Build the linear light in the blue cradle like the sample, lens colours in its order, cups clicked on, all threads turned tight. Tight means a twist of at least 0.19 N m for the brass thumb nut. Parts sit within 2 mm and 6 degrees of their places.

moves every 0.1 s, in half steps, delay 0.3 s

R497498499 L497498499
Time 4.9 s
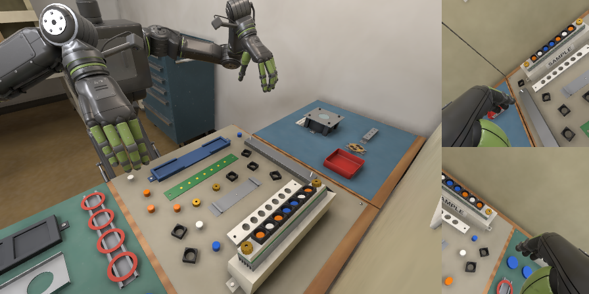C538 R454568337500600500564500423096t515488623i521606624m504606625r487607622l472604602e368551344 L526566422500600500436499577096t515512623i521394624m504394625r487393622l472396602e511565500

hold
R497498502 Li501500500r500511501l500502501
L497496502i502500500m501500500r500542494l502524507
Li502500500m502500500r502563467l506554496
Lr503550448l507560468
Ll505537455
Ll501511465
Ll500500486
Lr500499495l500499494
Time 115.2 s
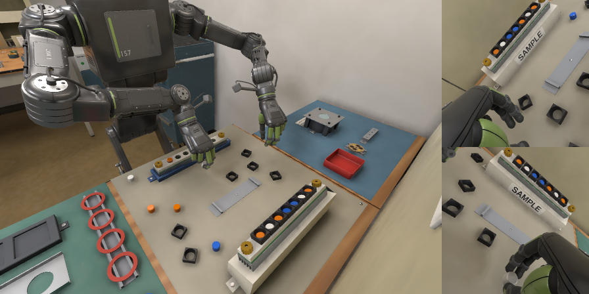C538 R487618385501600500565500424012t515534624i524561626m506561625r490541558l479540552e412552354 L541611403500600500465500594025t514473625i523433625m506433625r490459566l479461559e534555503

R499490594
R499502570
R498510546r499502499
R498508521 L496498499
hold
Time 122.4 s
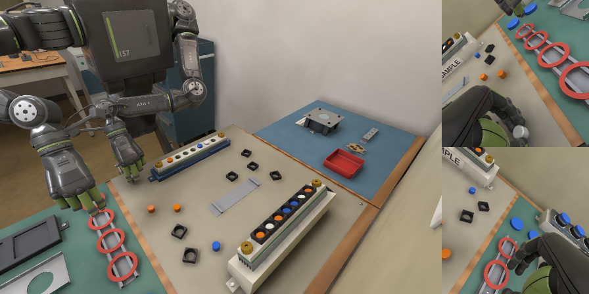C538 R427604329501600500565500424025t515526624i523567625m506567626r490540566l479540559e338530352 L426628374500600500434500575013t515468624i524439625m506440625r490459565l479461559e474583437

L582456543t501489496i499507498r500500497l500500498e578486519
L589478546t501487496m500506497l500500498e593474523
L592492549r500499497l500500498e598470533
L589508549i498507498l500499498e589480549
L583516544r500499498l500499498e573492559
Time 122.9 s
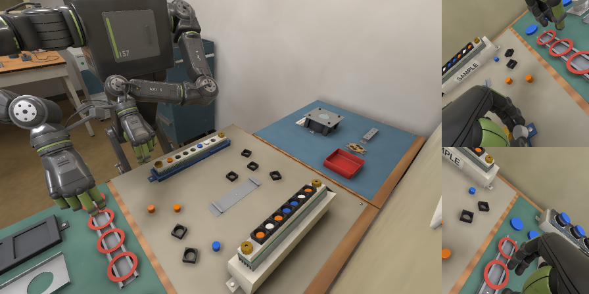C538 R427604329501600500565500424025t515526624i523567625m506567626r490540566l479540559e338530352 L439612381500600500435500576012t515467624i524439625m506440625r490460561l479460555e487580440

L561522533t501491498i499505499m500504499r500499498e548500551
L534526521l500499499e526504535
L514518509m500504498l500499499
L505506504r499499499
L500500503501498498500
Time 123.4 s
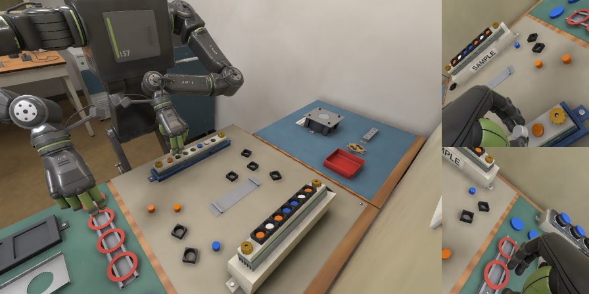C538 R427604329501600500565500424025t515526624i523567625m506567626r490540566l479540559e338530352 L461615392500600500434500575012t515467624i524439625m506440625r490458557l478459552e509576453

L500498503
L500498503500500500500
R503498505
R515506513 L499502504
R533518523 L497508503
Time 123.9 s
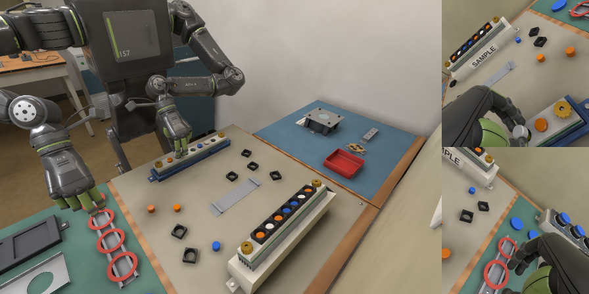C538 R427604329501600500565500424025t515526624i523567625m506567626r490540566l479540559e338530352 L463617393501600500434500575013t515467624i524439626m506440625r490457556l478458551e510577455

R554534535 L499512504
R570544544 L500512503t501493498i499504499m500503499
R579550549 L500508503t500498500i500501500m500501500
R575552548498500499500e593534477 L500504503t500501500i500499500m500499500
R554546538 Lt500503500i500496500m500497500
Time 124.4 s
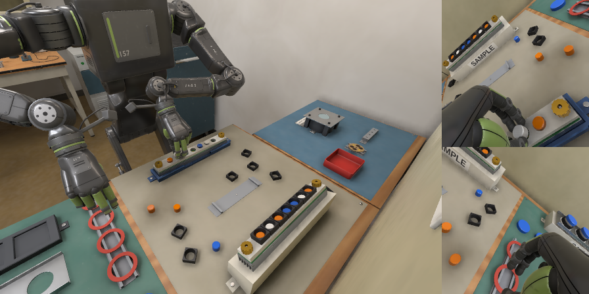C538 R434608334501600500565500424025t515526624i523567625m506567626r490540566l479540559e346532348 L463619394501600500434500575013t515467624i524439626m506440625r490457556l478458551e510578456

R533536526 Lt500504500i500494500m500495500
R517518511 L500500503t500504499i500492500m500494500r500500503l500502504
L503496503i500492500m500495500r500501504l500501503
L514486502t500501500i500493501r500502507l501502505
L530474502i500499500r500501504l501500503
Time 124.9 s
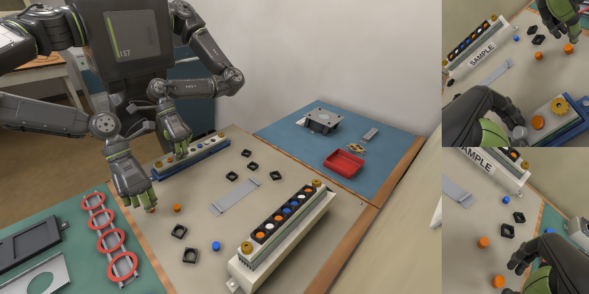C538 R450621344501600500565499424025t515526624i523567625m506567626r490540566l479540559e366541343 L463620394500600500434500575018t515471625i524438625m506437625r490457556l478458551e509578456

L562472500i500502500m500501500r500499503l500500503
L591478501i500503500r500500502l500500502e558462543
L607480501r500500502e563458556
L608480499l501500501e556458558
L607482501r500501501l501500501e547460556
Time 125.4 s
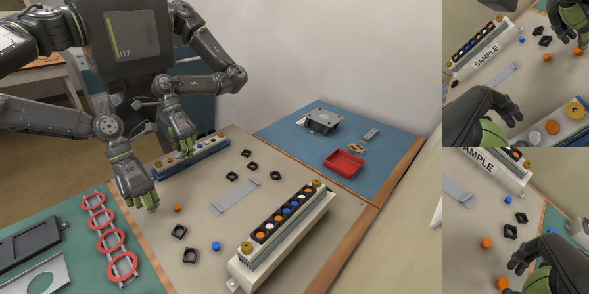C538 R451622344501600500565499424025t515526624i523567625m506567626r490540566l479540559e367541343 L470616393501600500434500575026t515473624i524431625m506432625r490459563l478460557e514575459

L608482499r500501501e542460556
L604482501
L601484501r500500501l500501501
L577498499
L547512500
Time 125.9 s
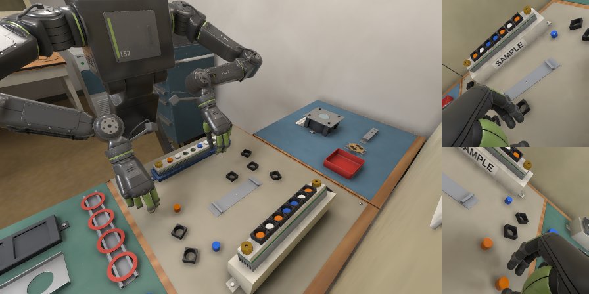C538 R451622344501600500565499424025t515526624i523567625m506567626r490540566l479540559e367541343 L499612393500600500434500575025t515473624i524433626m506433625r490460565l479460559e528564474

L520510501
hold
L499498502
hold
R500500503
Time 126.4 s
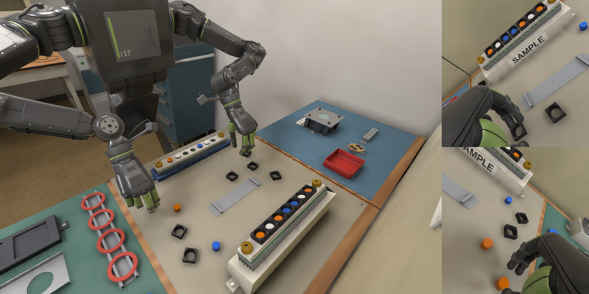C538 R451622344501600500565499424025t515526624i523567625m506567626r490540566l479540559e367541343 L516612393500600500434500575025t515473624i524433626m506433625r490460566l478461560e532560483

R499510502
R499522502
R499526502
R499524502t500506500i500495500m500494500
R499516502t500510500
Rt500505500i500495500m500494500
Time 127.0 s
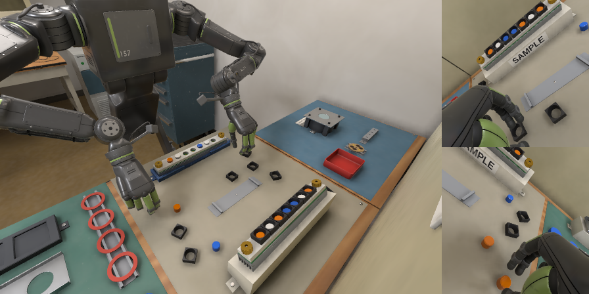C538 R451625344501600500565499424025t515526624i523567625m506567626r490540566l479540559e367543344 L516612393500600500434500575025t515473624i524433626m506433625r490460566l478461560e532560483

R499500502t500502500i500495500m500494500
R499496502t500502499i500499499m500498499
R499482502t501508498i500498499m500497498r500500499
R500460503t502514496i499496498m500496497r500500497l500500498
R502434507t502517495i499494498m500493497
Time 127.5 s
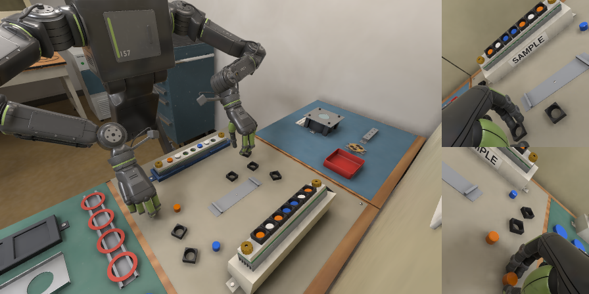C538 R451628344501600500565499424015t515531625i524562626m506561626r490540566l479540559e368545344 L516612393500600500434500575025t515473624i524433626m506433625r490460566l478461560e532560483

R504420517t501515495i499493498r500500497l501500497
R514440546r500500497
R525470579l501501498e548496493 L500498503
R531492594t501513496r500500497l500500498
R534496597
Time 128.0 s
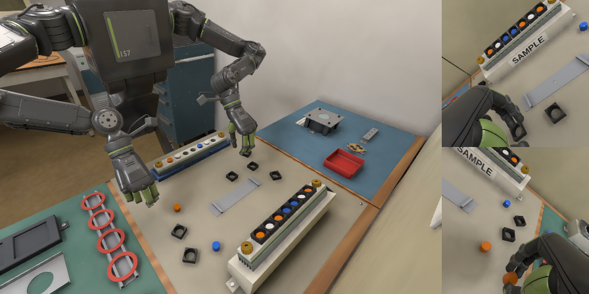C538 R452616346502600500565499424012t515534624i524561625m507561626r490540563l479540557e366539343 L516612393500600500434500575025t515473624i524433626m506433625r490460566l478461560e532560483

R534498597r500501497l500500498
R532498598
R531500597r500501498l500501498
R531500597
R531500594
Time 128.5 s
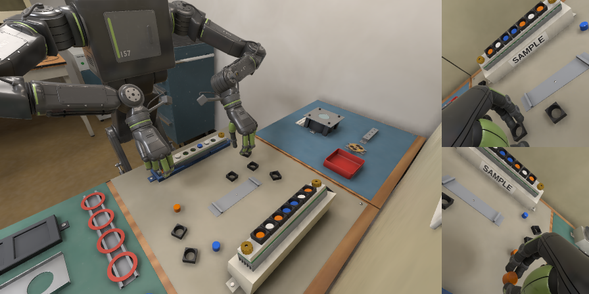C538 R459612369501600500565499424012t515534624i524561625m507561626r490540559l478540554e383543343 L517612393500600500434500575025t515473624i524433626m506433625r490460566l478461560e532560483

R529502587r500501499l500501499
R520514564
R510524535
R502516513r500502499
R497504503
